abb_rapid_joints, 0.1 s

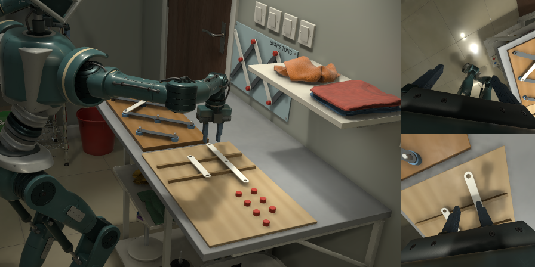R joints 109 79 -117 102 92 -81 -35, 408 -435 79, 0 1 -100, 84 -54 -1, 37. L joints 121 81 -95 120 -72 110 -113, 331 358 253, 0 0 -100, 42 -91 0, 110. Torso joints 323. Base. Camera -916 -1443 862, 71 57 -42, 65 -76 7
T_ROB_R: MoveAbsJ [108.6,78.8,-116.9,102.0,92.2,-80.9,-35.2], vmax, fine, tool0;
T_ROB_R: g_MoveTo 37.0;
T_ROB_L: MoveAbsJ [121.5,80.8,-94.8,120.0,-72.0,109.9,-112.9], vmax, fine, tool0;
T_ROB_L: g_MoveTo 110.0;
Set_torso [323.1];
Set_base [0.0,0.0,0.0];

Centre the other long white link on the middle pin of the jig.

T_ROB_R: MoveAbsJ [109.5,83.5,-116.8,97.7,91.4,-82.2,-48.2], vmax, fine, tool0;
T_ROB_L: MoveAbsJ [121.5,80.8,-94.8,120.0,-72.0,109.9,-112.8], vmax, fine, tool0;
